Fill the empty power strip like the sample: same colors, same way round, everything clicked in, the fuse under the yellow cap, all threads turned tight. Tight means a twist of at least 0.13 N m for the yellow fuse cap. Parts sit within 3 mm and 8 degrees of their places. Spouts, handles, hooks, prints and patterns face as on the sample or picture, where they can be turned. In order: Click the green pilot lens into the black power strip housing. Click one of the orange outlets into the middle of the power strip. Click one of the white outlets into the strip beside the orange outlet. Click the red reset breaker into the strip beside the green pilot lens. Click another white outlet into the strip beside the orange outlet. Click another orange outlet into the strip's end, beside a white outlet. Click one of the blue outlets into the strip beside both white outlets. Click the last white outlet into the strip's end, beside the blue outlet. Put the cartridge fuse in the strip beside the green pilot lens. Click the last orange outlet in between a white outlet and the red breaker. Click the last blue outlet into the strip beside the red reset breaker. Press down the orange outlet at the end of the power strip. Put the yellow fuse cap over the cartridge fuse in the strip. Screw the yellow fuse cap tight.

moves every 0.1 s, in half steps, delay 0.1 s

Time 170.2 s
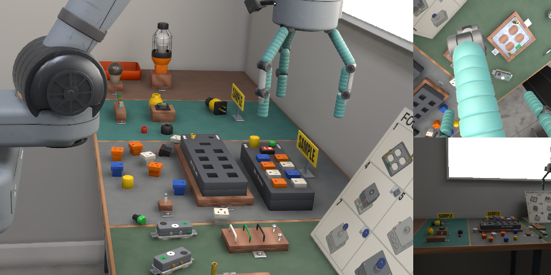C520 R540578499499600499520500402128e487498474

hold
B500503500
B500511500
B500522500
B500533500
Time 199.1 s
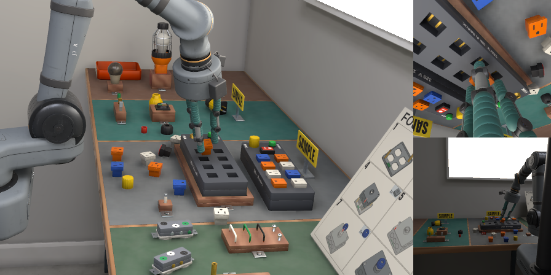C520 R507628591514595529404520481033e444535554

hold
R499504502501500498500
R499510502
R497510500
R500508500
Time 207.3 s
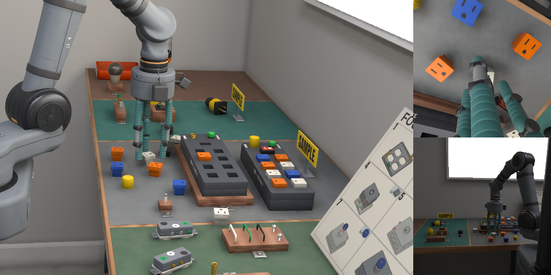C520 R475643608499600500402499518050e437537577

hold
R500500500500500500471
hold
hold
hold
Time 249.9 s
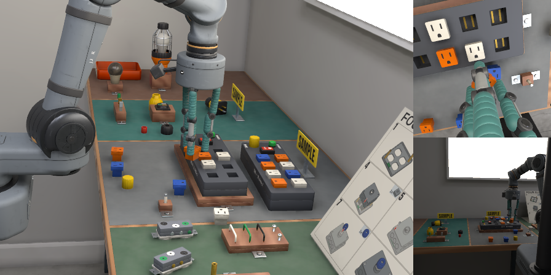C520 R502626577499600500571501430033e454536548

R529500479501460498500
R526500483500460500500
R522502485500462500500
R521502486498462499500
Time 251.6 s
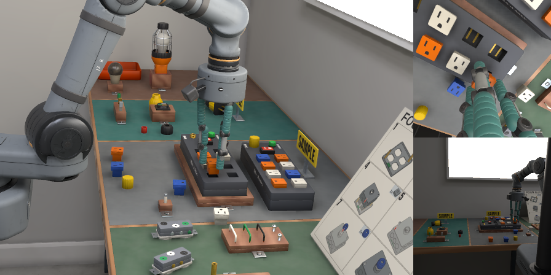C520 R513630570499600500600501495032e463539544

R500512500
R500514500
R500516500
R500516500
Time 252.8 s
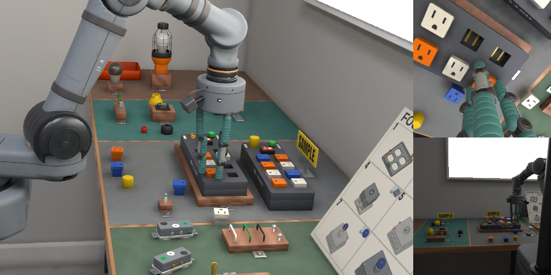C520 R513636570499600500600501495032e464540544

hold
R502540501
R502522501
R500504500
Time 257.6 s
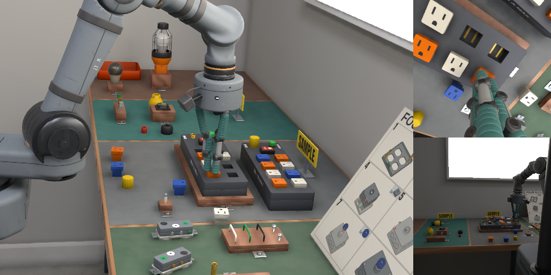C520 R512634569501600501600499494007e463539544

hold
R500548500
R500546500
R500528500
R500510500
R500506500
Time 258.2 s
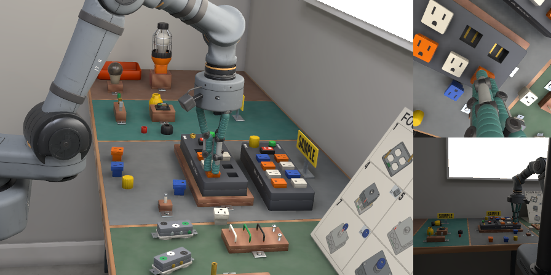C520 R512634569500600500600500494007e463540544

hold
hold
R493492499500494500535
R482480501500486500500
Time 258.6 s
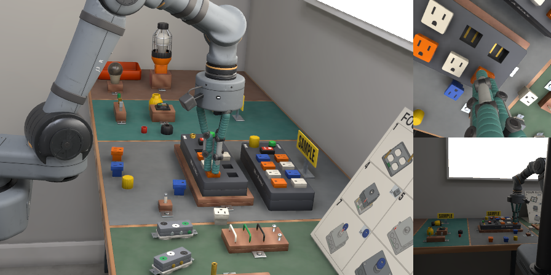C520 R512634569499600500600501495007e463540544

R466472501500476500500
R453474501500468500500
R446494504500464500500
R446518504500464500500
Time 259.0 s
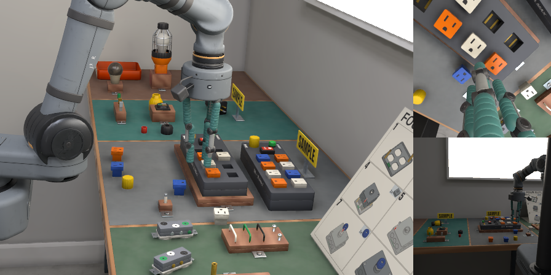C520 R504629569500600500599500515035e456537541

R456540504499470502500
R470550502499478502500
R484542500500488500500
R493528499502496501500
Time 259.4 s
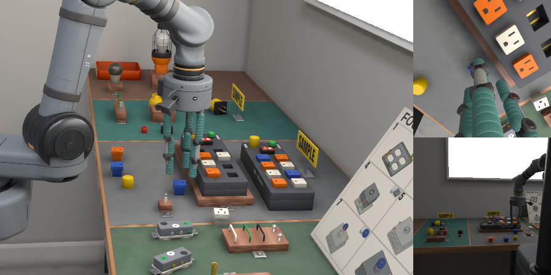C520 R495637570500600499594500534042e452536540

R497512500
R502504501500500500500
hold
hold
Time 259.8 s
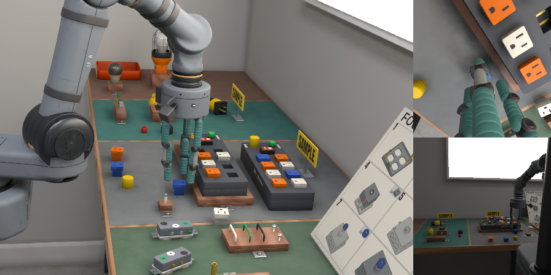C520 R495639570500600500594500535042e453536540

R500508500
R502516501
R502518501
R500516500
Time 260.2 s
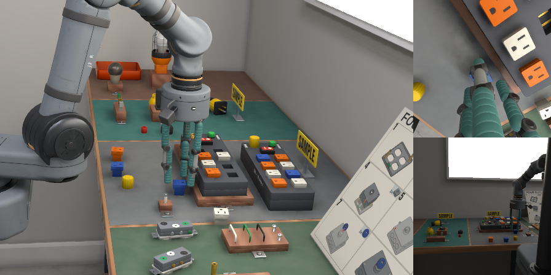C520 R495642570500600500594500535042e454536541

R500512500
R500508500
R500506500
hold
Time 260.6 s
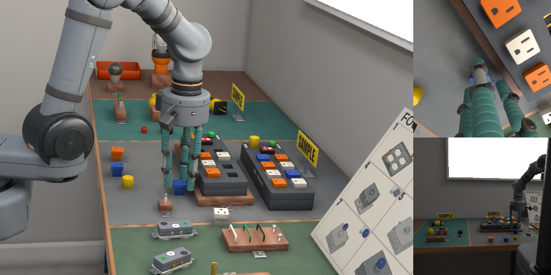C520 R495644570500600500594500535042e455537542

hold
R500500500499500502479
hold
R500500500500500500500
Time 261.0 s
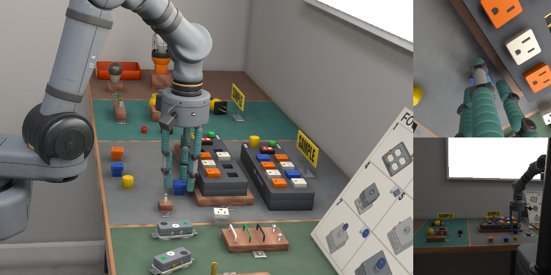C520 R495644570499600499594501535040e455537542

hold
hold
hold
hold
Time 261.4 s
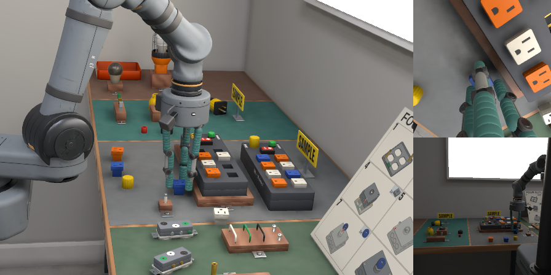C520 R495644570499600500594501535033e455537542

hold
hold
hold
R500488500500508500500
R503472500500516500500
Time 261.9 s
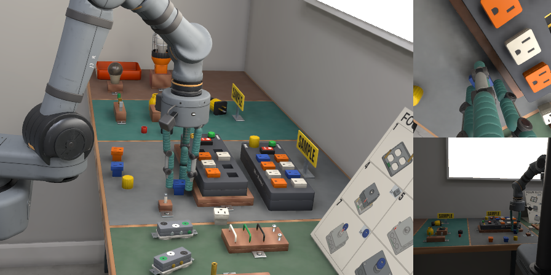C520 R495644570499600500594501535032e455537542

R503452500500524500500
R502436501500534500500
R503434502500538500500
R505444504499538502500
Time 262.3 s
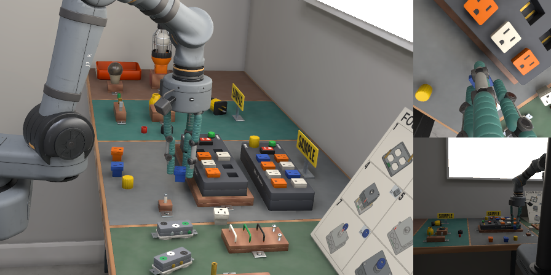C520 R496634570500600500598500518032e451536540

R508466503499538502500
R509486505500540500500
R509498505500540500500
R509500505500538500500
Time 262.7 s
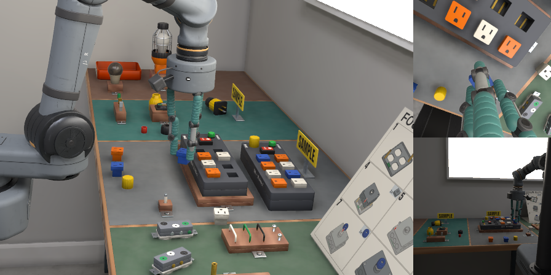C520 R497626571499600500599501488032e449535540

R511500506500538500500
R512500507500538500500
R512500507500538500500
R514500508500540500500
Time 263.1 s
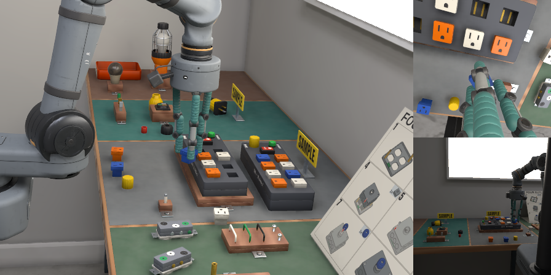C520 R499626572499600500592501460032e451536542

R515500507500540500500
R517502508500538500500
R517500508501538498500
R514500508501538498500
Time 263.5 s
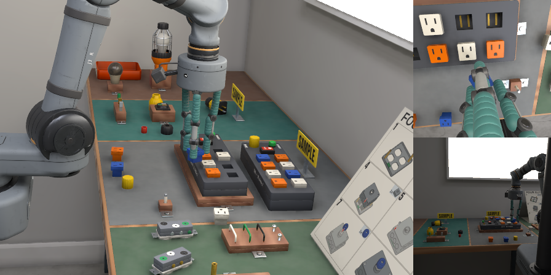C520 R503626574499600500576501435032e454536545

R514500508500538500500
R515500510500538500500
R517500508500538500500
R517500508500538500500
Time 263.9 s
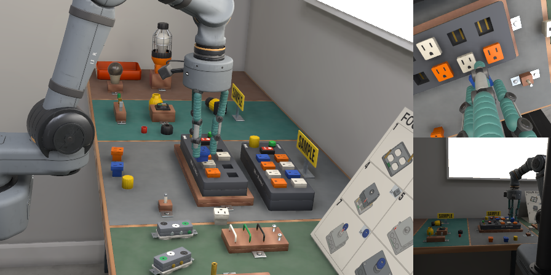C520 R506626576499600500553501415032e456537548

R517500508500538500500
R517500508500538500500
R515500510500538500500
R517500508500538500500
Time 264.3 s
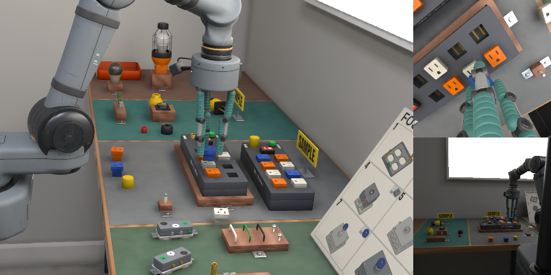C520 R509626577499600500527501404032e459538551

R517500508500538500500
R514500508500538500500
R514500508501538498500
R515500510500538500500
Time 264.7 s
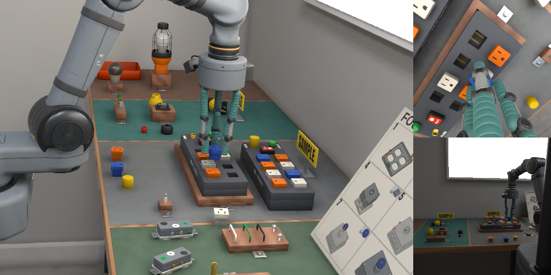C520 R513626579499600501498501400032e462539553

R517500508500538500500
R515500507500538500500
R512500507500538500500
R511500506500540500500
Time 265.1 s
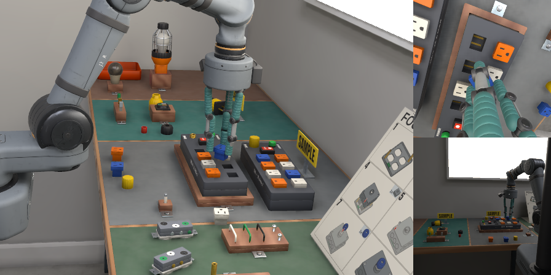C520 R516626581499600501469500405032e464541556

R511500506500538500500
R509500505500538500500
R509500505500538500500
R508502503500538500500
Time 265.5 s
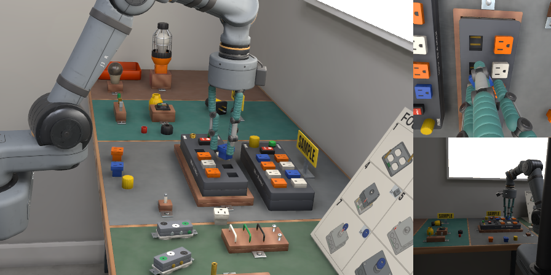C520 R518626582499600501442500418032e466542558

R505506504500538500500
R505510504498538499500
R504512501498538499500
R503512502500534500500
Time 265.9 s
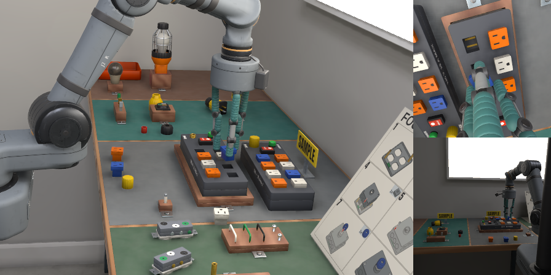C520 R520627583499600501421500438032e467542559

R502510501502524501500
R500506500500514500500
hold
R500500500
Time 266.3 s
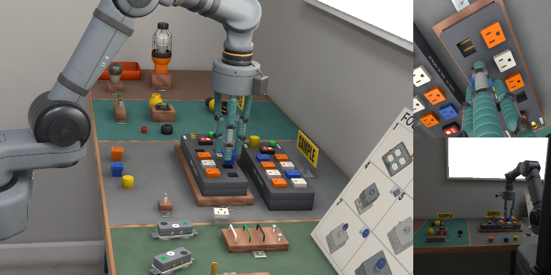C520 R520630583499600501411500455032e467543560

hold
hold
R499504502499500502500
R499510502497502500500
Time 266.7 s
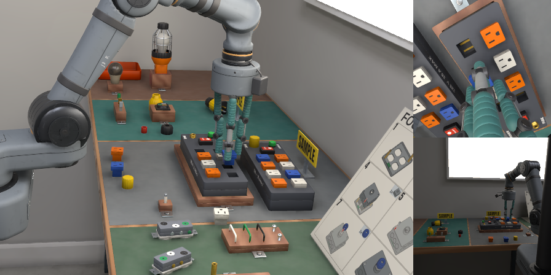C520 R520630583499600501411500455032e467543560

R499512502
R500512500
R500514500
R500518500
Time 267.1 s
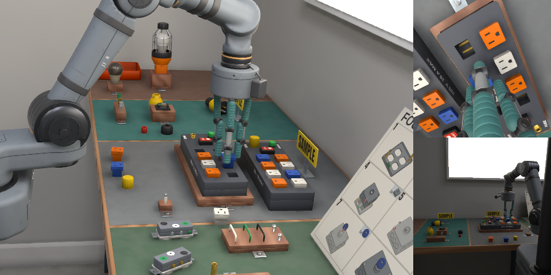C520 R520632583499600499410499456032e468543561

R500518500
R500514500
R500508500
hold
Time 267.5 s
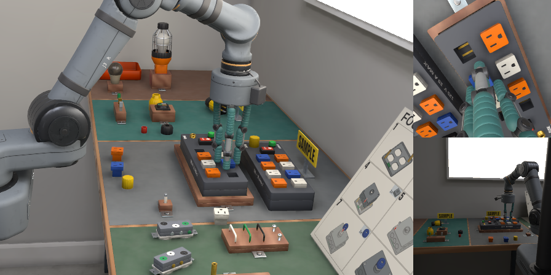C520 R520635583499600499410499456032e468544562

hold
R500516500
R500526500
R500532500499500502500
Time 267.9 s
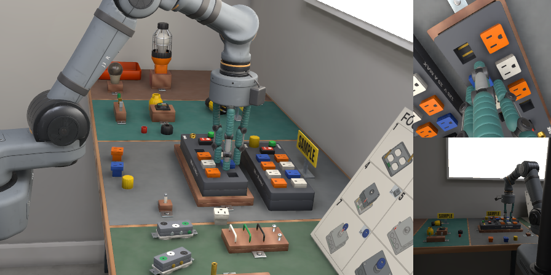C520 R520636583500600500410500456032e468544562

R500540500
R500542500
R500540500
R500520500
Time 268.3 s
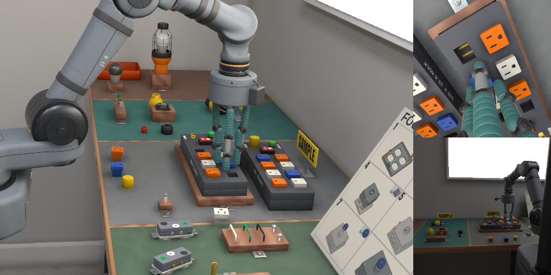C520 R520636583501600499410500456032e469544562

R500502500
R500498500
hold
hold
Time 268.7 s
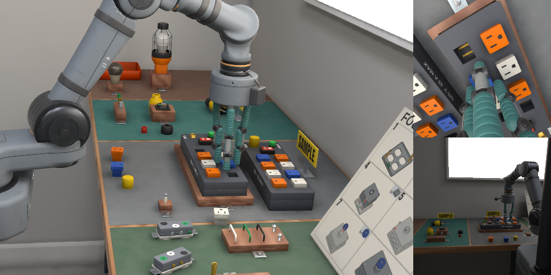C520 R520636583500600499410499456032e468544562

R500498500500500503510
R500498500500500503507
hold
hold
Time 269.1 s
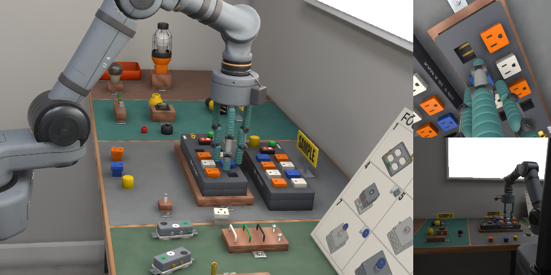C520 R520635583499600499410499456043e468544562

hold
hold
hold
hold
hold
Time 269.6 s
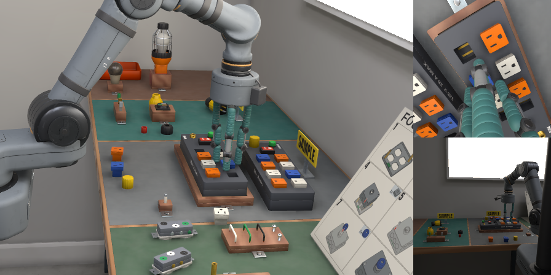C520 R520635583499600499410498456040e469544562

R500492500500498500500
R499480494
R499472479500494500500
R497470462500490500510
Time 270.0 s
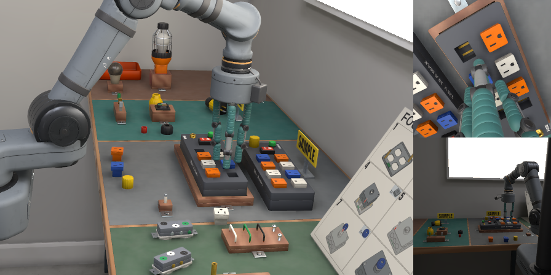C520 R520633583499600499411498455039e468544561

R495480438500484500500
R495492419500478500500
R493504408500474500500
R493512405500472500500
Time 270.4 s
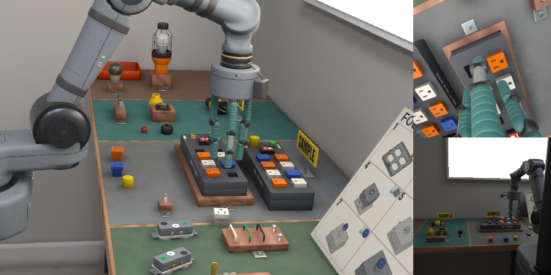C520 R519629570499600499416499445050e465541553

R494522404500472500500
R495532407500474500500
R495536419500478500500
R497536436500482500500
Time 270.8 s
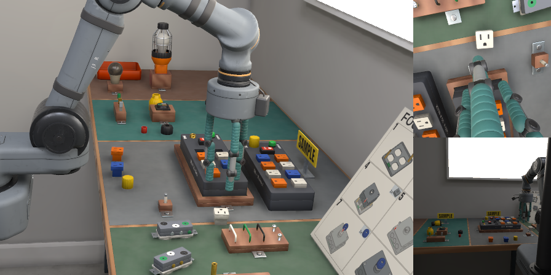C520 R518633550500600500430500429049e463539542

R498526460498490499500
R499516479498496499500
hold
hold
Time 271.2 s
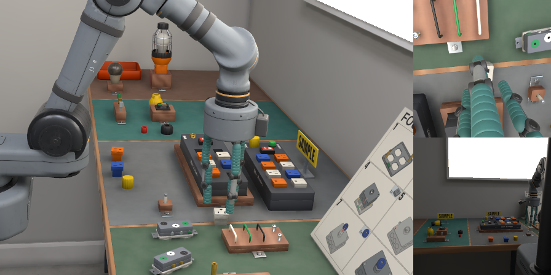C520 R517639540500600500436500423050e464539537

hold
R500508500499500502500
R500516500500502503500
R500518500
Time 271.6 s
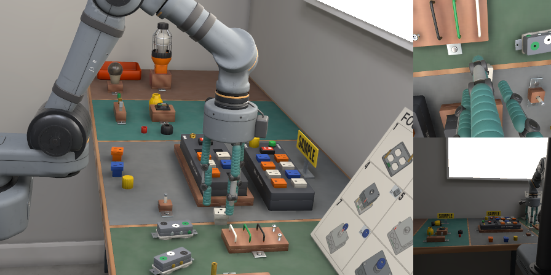C520 R517640540500600500436500423049e464539537

R500516500
R500512500
R500508500
R500504500
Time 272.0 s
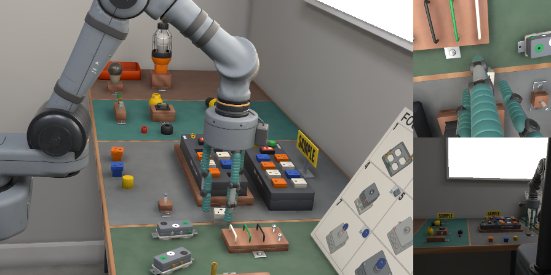C520 R517644540499600500436499423050e467540537

R499502502
hold
R500500500500500500471
hold
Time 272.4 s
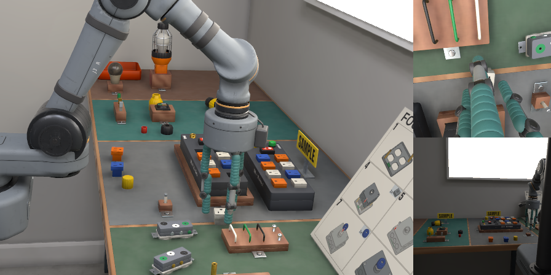C520 R517644540499600500436499423050e467540537

hold
hold
hold
hold
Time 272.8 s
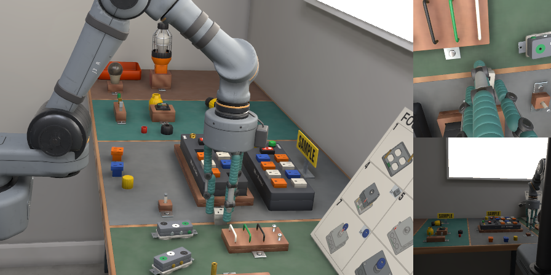C520 R517644540499600500436499423034e467540537

hold
hold
hold
hold
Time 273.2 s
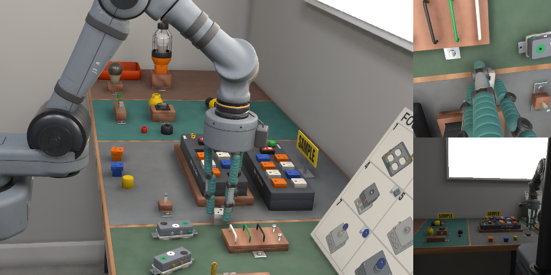C520 R517644540499600500436499423032e467540537

R500488503500494500500
R501472506500484500500
R501452508500474500500
R501440511499466502500
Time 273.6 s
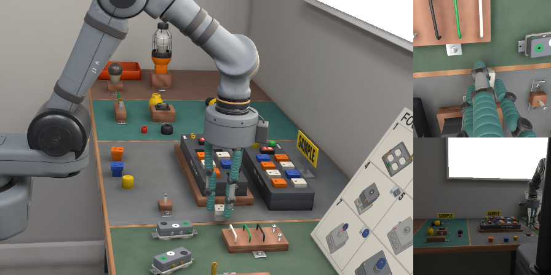C520 R517641540499600500440499420032e465539537

R500442516499462502500
R502454520500462500500
R504474524500462500500
R505490527502460501500
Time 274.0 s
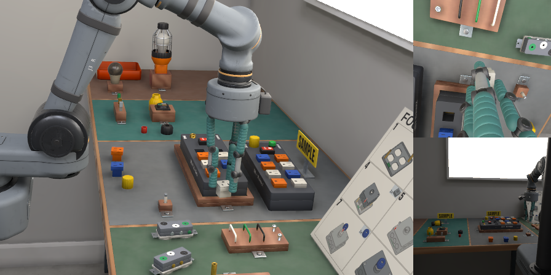C520 R518629543499600499464499407032e462538537

R506500531500460503500
R505502532500462500500
R506500535500462500500
R504500537500462500500
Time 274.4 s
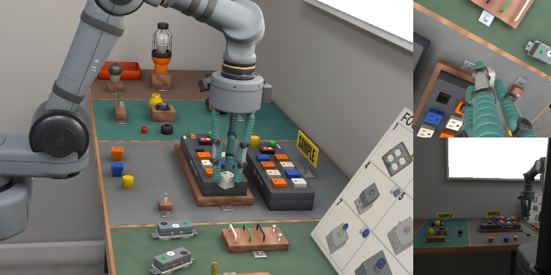C520 R519628550498600499493499400032e463539540

R507500536500462500500
R506500535503462500500
R506500535503462500500
R505500532500462500500
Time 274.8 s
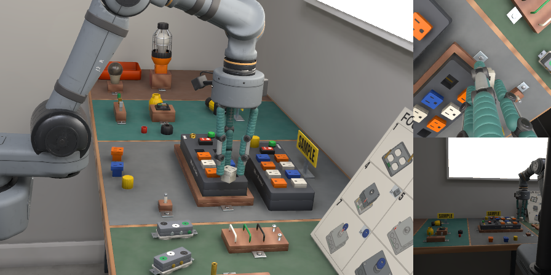C520 R520628558498600499522499402032e465540543

R506500535500460500500
R506500535500460500500
R504500531500462500500
R505502527500462500500
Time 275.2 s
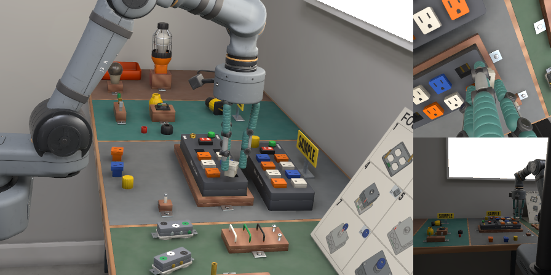C520 R521628565499600499550500413032e468541546

R504502524502462501500
R504504518502462501500
R502506514501464498500
R501506511501466498500
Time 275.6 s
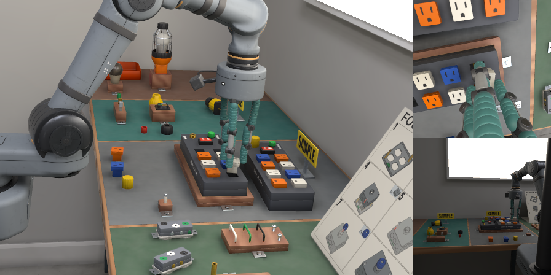C520 R522629570498600499573501431032e470543549

R501504506500476500500
R502502504500486500500
R502502501500494500500
R500500500
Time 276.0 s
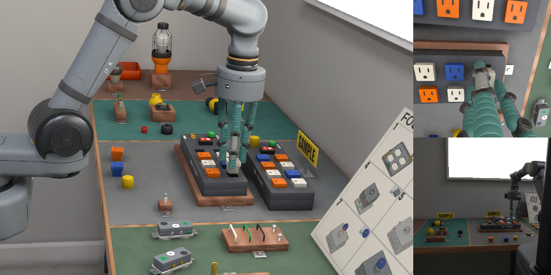C520 R522630572499600499584500446032e470543549

hold
hold
R501504498
R501510498500502500500
R500512497
